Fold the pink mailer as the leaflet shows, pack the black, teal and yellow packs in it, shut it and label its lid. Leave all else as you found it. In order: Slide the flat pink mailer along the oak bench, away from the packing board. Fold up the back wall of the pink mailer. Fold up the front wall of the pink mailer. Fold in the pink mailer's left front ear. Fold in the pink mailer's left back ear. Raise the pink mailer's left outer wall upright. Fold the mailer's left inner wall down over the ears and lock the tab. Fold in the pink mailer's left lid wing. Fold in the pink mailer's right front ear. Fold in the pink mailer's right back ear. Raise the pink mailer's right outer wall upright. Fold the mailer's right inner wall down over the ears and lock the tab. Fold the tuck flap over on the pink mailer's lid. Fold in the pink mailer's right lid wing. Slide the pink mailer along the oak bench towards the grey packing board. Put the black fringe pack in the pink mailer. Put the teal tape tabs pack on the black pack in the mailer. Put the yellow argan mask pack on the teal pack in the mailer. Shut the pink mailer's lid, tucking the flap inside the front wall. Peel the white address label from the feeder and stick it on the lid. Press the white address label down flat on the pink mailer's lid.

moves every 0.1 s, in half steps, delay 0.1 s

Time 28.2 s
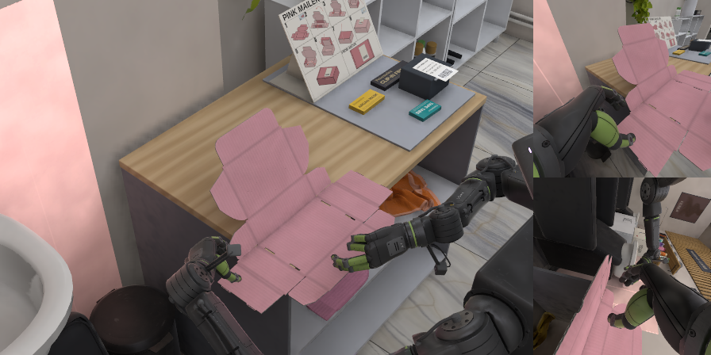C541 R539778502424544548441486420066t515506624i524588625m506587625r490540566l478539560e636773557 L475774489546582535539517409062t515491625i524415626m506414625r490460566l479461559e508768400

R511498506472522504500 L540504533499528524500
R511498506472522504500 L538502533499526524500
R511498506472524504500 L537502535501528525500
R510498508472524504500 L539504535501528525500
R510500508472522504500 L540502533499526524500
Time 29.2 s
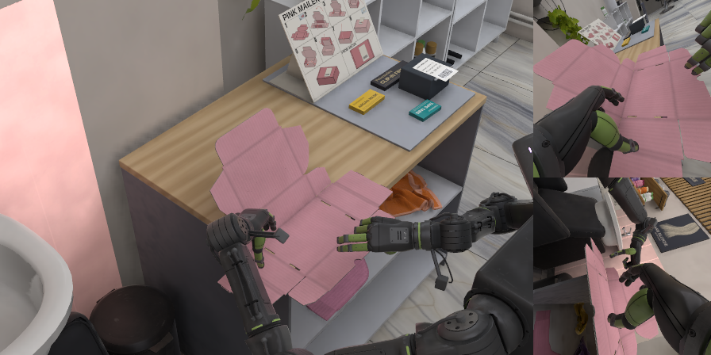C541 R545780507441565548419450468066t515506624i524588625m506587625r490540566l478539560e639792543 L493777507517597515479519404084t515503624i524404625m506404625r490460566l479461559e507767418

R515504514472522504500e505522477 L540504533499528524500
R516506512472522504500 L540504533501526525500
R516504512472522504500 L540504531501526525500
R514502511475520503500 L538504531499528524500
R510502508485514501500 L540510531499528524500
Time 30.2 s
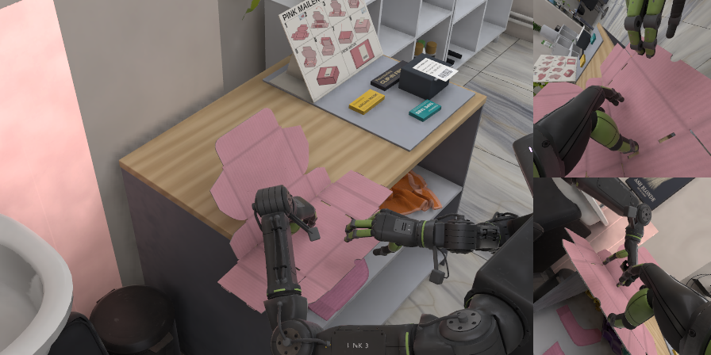C541 R550782511450578539418443509066t515506624i524588625m506587625r490540566l478539560e640800534 L510790523484598514435500424084t515503624i524404625m506404625r490460566l479461559e511770432

L500536498
hold
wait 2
Lt502499500i503499500
hold
R495502505
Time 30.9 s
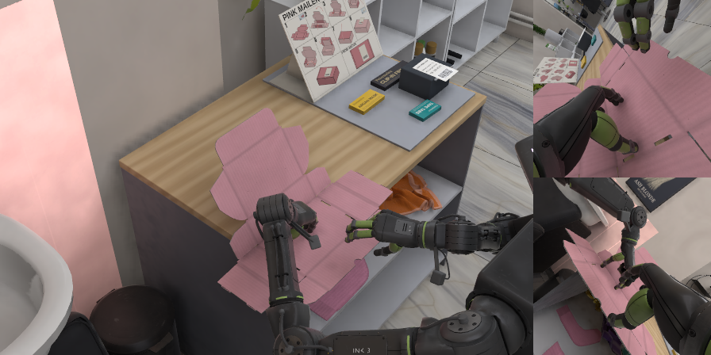C541 R550782511450577539418443508066t515506624i524588625m506587625r490540566l478539560e640800534 L510791523485597516435503424085t514503624i522404625m506404625r490460566l479461559e511771432

R492502507 Li504499500
hold
Lt502498501
Lt502498501
hold
R499514504502500502500
R501538504504502509500
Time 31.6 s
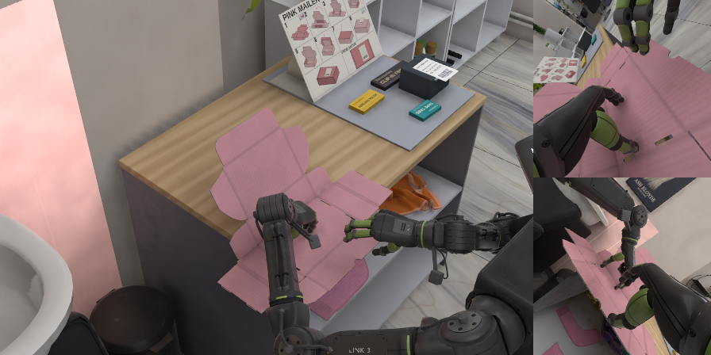C541 R549782511450577539418443508066t515506624i524588625m506587625r490540566l478539560e640800535 L510790523484597516436502424084t515503624i523404625m506404625r490460566l479461559e511771432

R495550511503504513500
R485544521501504515500 Lt502498500i504499500
R477520530495502511500e519496508
R474488533487500505500
R478464534479498495500 Lt502497501i504499501
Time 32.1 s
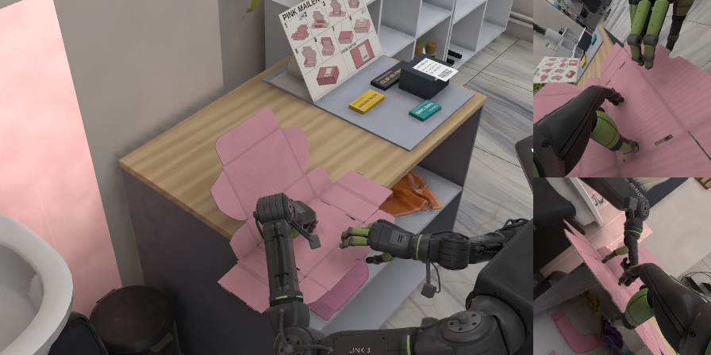C541 R547791515443572541425435510066t515506624i524588625m506587625r490540566l478539560e650803533 L510790523484597516436502424085t515503624i523404625m506404625r490460566l479461559e511771432

R483456529472494488500
R484458527469494483500t498503501
R481464529470496479500t496505501 L500534500491502502500
R479472530471498475500t495506501 Lt502498500i504499500
R479478530471500475500t494508500
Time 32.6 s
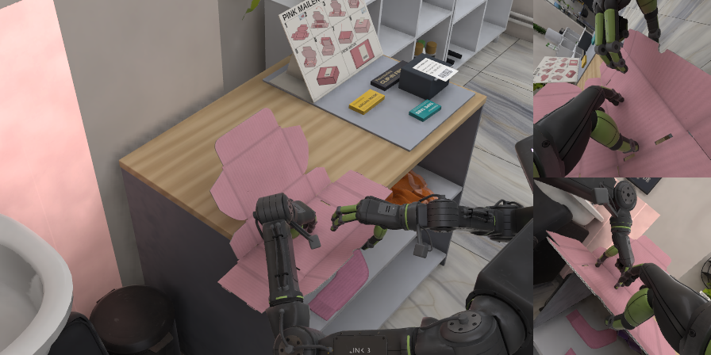C541 R542782520452585520418448522072t519501624i524588625m506587625r490540566l478539560e640795541 L510790523484597516436502424084t516502625i523404626m506404625r490460566l479461559e511770432

R481486531470502477500t493509500 Lt500496500i501500500m500502500
R481490531470504477500t493509500 Lt500491501i500503500m500504500r500500498l500499498
R481494533471506475500t493508500 Lt500490501i500504500m500505500r500500497l500500497
R481496531471508475500 Lt500493501m500502500
R484502527473510476500e466470507 Lt500495501i502504501m500499500r500500497l500500498
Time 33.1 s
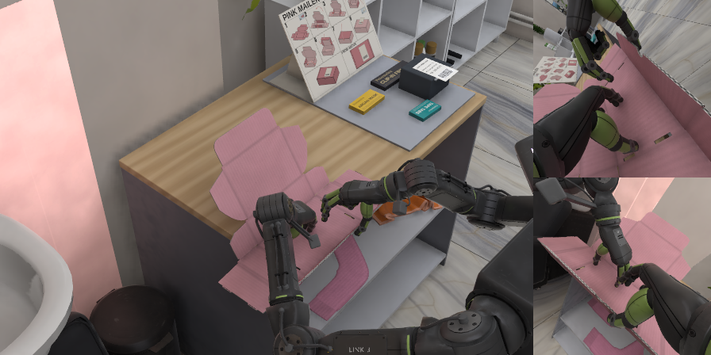C541 R538779526471596495410475536067t515506624i524588625m506587625r490540566l478539560e629787544 L510791523484597516435502424082t515502624i521403625m506407625r490460564l479461558e511770432

R491508523475510474500 Lt500496501i502503501r500500497l500499498
R496512518475508472500e474470509 Lt500497501m500498501r500499498
R499516516474508470500e480464514 Lt500498500i503502500m500498500r500499500
R499518516474510470500e481466512 Ll500500501
R499518516476510470500e483466513 Lt500498500r500500502
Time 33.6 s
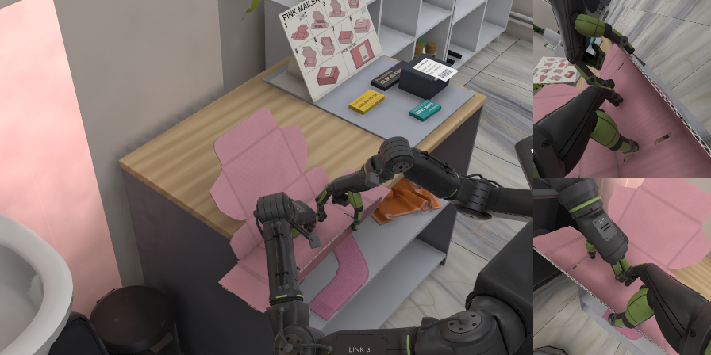C541 R537781529493596473412507546065t514507624i524588625m506587625r490540566l478539560e621779546 L510791523484597516435502424083t515503625i521403625m506405626r490459561l478460555e511770432

R499514514483506476500e489470512 Ll501501502
R500510510490502488500t497504500e496484507 Lt500498500i503501501r500500502
Rt497504500
Lr500500501l500500501
Rt498504500 Lt500499501
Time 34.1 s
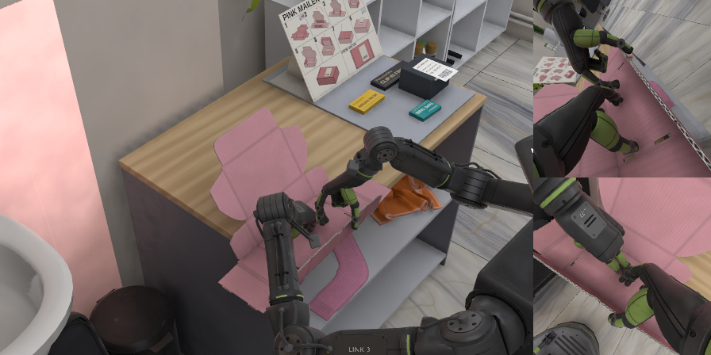C541 R537783530506591460417527549066t514507624i524588625m506587625r490540566l478539560e618773548 L510791523484597516435502424084t515503624i521403625m506405625r490459563l479461557e511770432

R500512510 Lm500499500r500500501
R499528514500498498500
R499542514500496498500
R498546510
R499536506 L498528498t500498500m500501500
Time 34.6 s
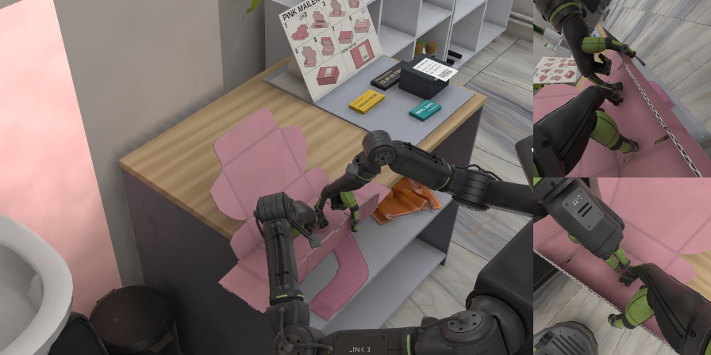C541 R537788532507592460416527548065t514506624i524588625m506586624r490540566l478539560e620775548 L510791523484597516435502424084t515503625i521404625m506404625r490459565l479461558e511770432

R503532503t499504500m500503502 L498522498t500497500i503501500r500500499
Rt500504500m499505503 L494498490496500501500t501497500l500500499
Rm498507504 L489464477502500500500
R506528499497500493500t501502500m498509504 L482434459510500502500t501500500
Rt501501501m498511505 L480426444511500505500t500503500i500499500m500499500r500500502l500500502
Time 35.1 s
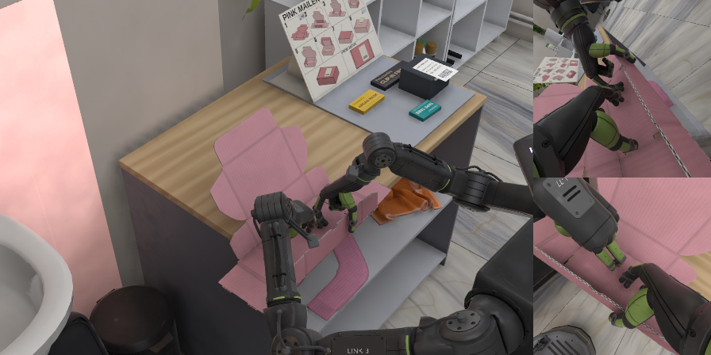C541 R536789533505592462416524548060t513509624i524587625m508581622r490540566l478539560e621776548 L508786520484597517435503424080t515500625i524404625m506405625r490459564l478461557e510769430

Rm497513505 L474438431511500506500i500499500
Rt501501501m497515505 L472452422510502508500
Rt501501500m497516504 L473462416510502508500t500489500i500514500m500512500e489486412
Rt501501500m496517504 L482468416510500510500
Rm496519504 L492478414510500510500t500490500i500513500m500512500
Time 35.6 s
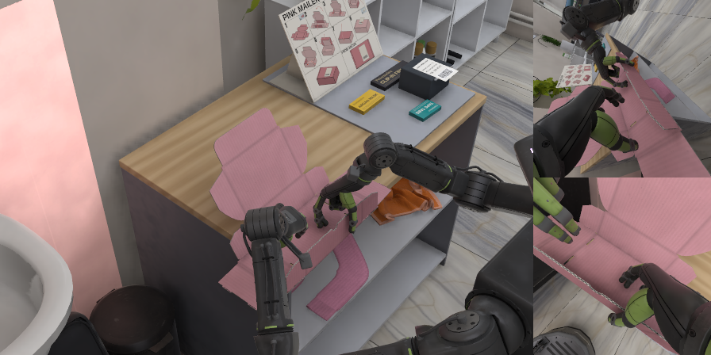C541 R536788533504592462415523548063t515507625i524587625m507581624r490540566l478539560e621776548 L501770497476593529435506425066t515495625i524415625m506413625r490459566l478461559e506765406

Rm496520504 L503488413512502511500t500492500m500505500
Rt501501500m496520504 L511504412512502511500t500497500m500504500
Rm496521503 L516518418512500511500t500497500m500502500
L517542442508500508500i500502500m500502500
Rm497522502 L514572483505500507500t501489499i499506500m500506499r500500498l501500499
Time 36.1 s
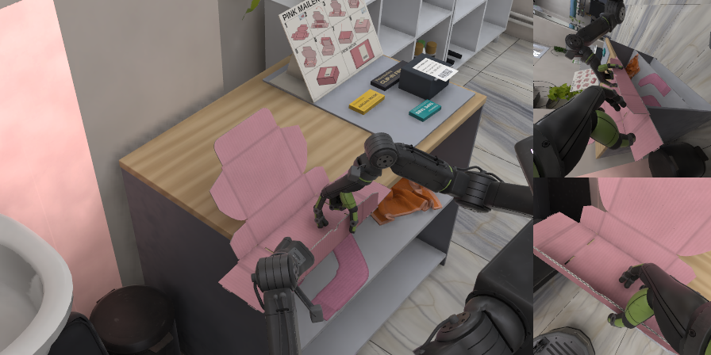C541 R536788532503593462415523548064t515506624i524587625m506582624r490540566l478539560e621776548 L504771476467586539433508426054t515488625i524420625m506419625r490459566l478461559e512763380

Rm497522502 L501574513505500497500t500496500i500502500m500502500r500501500l501500500
R503532503m497522502 L481548529508498481500t500501500i500498500m500498500
Rm497523502 L467520540506494473500l500500501
L464506550502492472500m500498500r500500501
Rm497524502 L473500558498490473500
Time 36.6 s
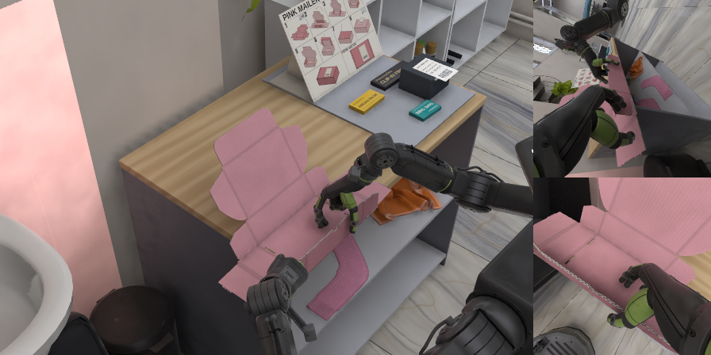C541 R537788532504593462415523548064t515506624i524587625m506583624r490540566l478539560e621776548 L500784482478588543438521424051t515486625i524420625m507420625r490460566l479461560e515770380

L486500562497488475500
Rm497525501 L503498562495484474500m499499501
Rm497526501 L516498559493484476500
L527498555491484477500m499497501
Rm497526501 L538496549488484479500m500497500
